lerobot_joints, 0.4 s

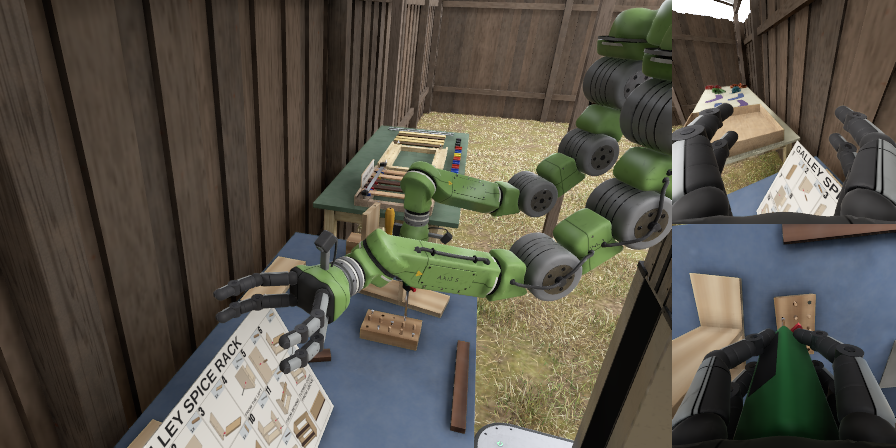R joints -31 12 29 66 132 133 75, 489 57 174, 0 3 -100, 4 100 3, 18, tips 19 -16 145, 18 18 145, -18 18 145, -18 -18 145. L joints 29 9 35 61 98 44 -35, 606 654 423, 43 90 0, 90 -43 0, 114, tips 18 65 146, 18 -65 146, -18 -65 147, -18 65 147. Torso joints 838. Base. Camera 377 1060 790, 27 -86 -43, -95 -31 3
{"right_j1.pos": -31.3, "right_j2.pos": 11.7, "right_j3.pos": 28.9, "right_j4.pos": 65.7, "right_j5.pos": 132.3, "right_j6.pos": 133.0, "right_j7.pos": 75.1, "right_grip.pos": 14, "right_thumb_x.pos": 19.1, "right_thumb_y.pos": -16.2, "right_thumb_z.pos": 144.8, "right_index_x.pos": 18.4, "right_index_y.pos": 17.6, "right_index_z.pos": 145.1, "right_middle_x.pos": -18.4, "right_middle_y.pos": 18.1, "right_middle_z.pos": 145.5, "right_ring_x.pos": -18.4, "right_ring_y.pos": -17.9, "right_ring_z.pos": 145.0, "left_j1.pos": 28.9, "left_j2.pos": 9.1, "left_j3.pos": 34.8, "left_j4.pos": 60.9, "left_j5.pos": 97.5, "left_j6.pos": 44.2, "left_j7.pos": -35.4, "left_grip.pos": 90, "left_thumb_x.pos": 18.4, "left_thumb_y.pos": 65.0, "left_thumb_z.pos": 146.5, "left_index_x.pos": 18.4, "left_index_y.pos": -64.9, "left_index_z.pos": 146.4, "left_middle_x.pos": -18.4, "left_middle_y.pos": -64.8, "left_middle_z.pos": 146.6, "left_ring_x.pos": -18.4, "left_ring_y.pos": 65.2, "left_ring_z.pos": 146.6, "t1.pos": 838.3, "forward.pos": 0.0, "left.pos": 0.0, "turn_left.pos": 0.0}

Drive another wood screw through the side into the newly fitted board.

{"right_j1.pos": -31.2, "right_j2.pos": 10.9, "right_j3.pos": 33.2, "right_j4.pos": 65.6, "right_j5.pos": 128.0, "right_j6.pos": 139.2, "right_j7.pos": 70.8, "right_grip.pos": 2, "right_thumb_x.pos": 17.4, "right_thumb_y.pos": 12.0, "right_thumb_z.pos": 128.8, "right_index_x.pos": 19.4, "right_index_y.pos": -24.3, "right_index_z.pos": 118.1, "right_middle_x.pos": -17.4, "right_middle_y.pos": -23.9, "right_middle_z.pos": 119.4, "right_ring_x.pos": -17.4, "right_ring_y.pos": 22.2, "right_ring_z.pos": 121.0, "left_j1.pos": 28.9, "left_j2.pos": 9.0, "left_j3.pos": 34.8, "left_j4.pos": 60.9, "left_j5.pos": 97.5, "left_j6.pos": 44.2, "left_j7.pos": -35.4, "left_grip.pos": 91, "left_thumb_x.pos": 18.4, "left_thumb_y.pos": 65.0, "left_thumb_z.pos": 146.5, "left_index_x.pos": 18.4, "left_index_y.pos": -65.0, "left_index_z.pos": 146.3, "left_middle_x.pos": -18.4, "left_middle_y.pos": -65.1, "left_middle_z.pos": 147.4, "left_ring_x.pos": -18.4, "left_ring_y.pos": 64.7, "left_ring_z.pos": 146.1, "t1.pos": 838.5, "forward.pos": 0.0, "left.pos": 0.0, "turn_left.pos": 0.0}
